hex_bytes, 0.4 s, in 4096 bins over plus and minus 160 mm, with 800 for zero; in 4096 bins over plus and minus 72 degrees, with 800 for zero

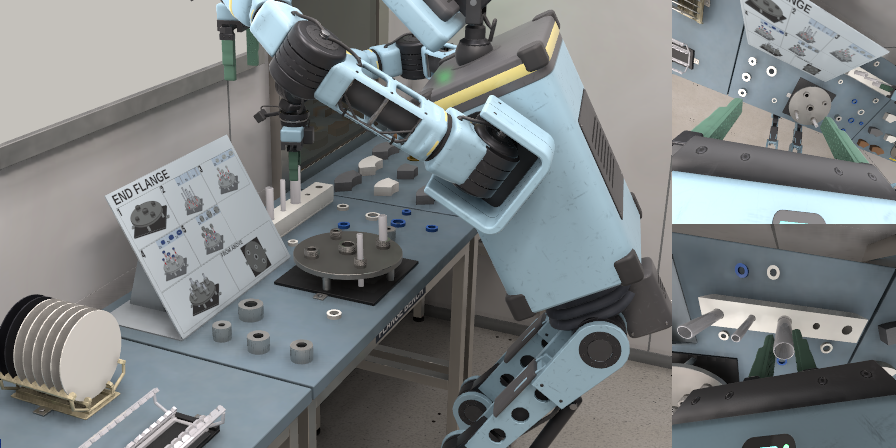R -102 790 2281, -1 100 -1, 11 1 99, 24. L -174 427 1833, 0 100 0, 26 0 97, 110. Base. Camera 908, 0 37 93, 100 1 0

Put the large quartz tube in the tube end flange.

7C878B4BF800800800D09800800800800800800000800800800
